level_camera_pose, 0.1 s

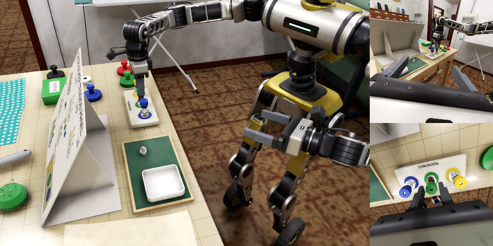R -145 568 895, 0 100 0, -30 0 95, 35. L 197 475 596, -83 7 55, 56 14 82, 110. Base. Camera 656, 1 63 78, 100 -2 0
R464642474500600500470500595035 L549619399417507555556514582110 B500500500

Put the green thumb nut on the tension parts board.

R464642474500600500514500599035
